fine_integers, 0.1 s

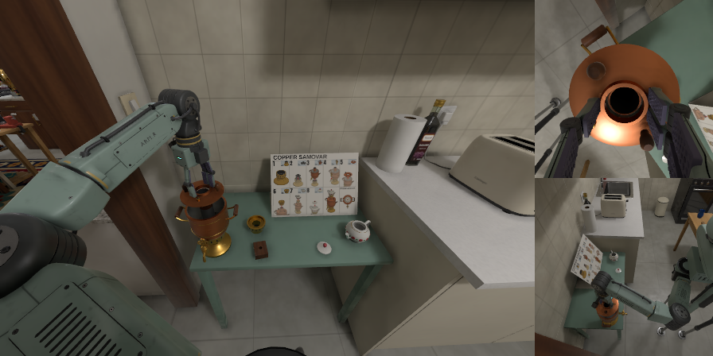R 670 272 304, 0 0 -100, 92 -39 0, 56. Base. Camera 244 10 648, 82 9 -57, 11 -99 0
66968,27234,30361,-26168,-17287,-10,5630,0,0,0

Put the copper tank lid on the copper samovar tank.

66972,27250,29847,-26164,-17290,-4,4087,2,4,3
